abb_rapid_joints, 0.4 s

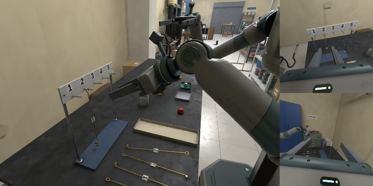R joints 41 30 -8 126 -100 65 -5, 601 -102 501, 48 88 -7, 88 -48 -1, 128. L joints 30 54 -12 114 -130 64 19, 716 409 315, 84 -19 -51, -20 -98 4, 42. Torso joints 829. Camera 530 814 528, 24 -86 -44, -97 -26 -1
T_ROB_R: MoveAbsJ [41.4,30.1,-8.1,125.9,-100.2,64.7,-4.5], vmax, fine, tool0;
T_ROB_R: g_MoveTo 128.0;
T_ROB_L: MoveAbsJ [30.0,53.8,-12.0,113.5,-129.7,64.1,19.3], vmax, fine, tool0;
T_ROB_L: g_MoveTo 41.6;
Set_torso [828.8];

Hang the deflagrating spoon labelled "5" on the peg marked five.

T_ROB_R: MoveAbsJ [41.3,30.0,-8.0,126.1,-100.1,64.7,-4.4], vmax, fine, tool0;
T_ROB_L: MoveAbsJ [38.0,45.4,-20.0,105.3,-140.4,69.1,21.2], vmax, fine, tool0;
T_ROB_L: g_MoveTo 42.0;
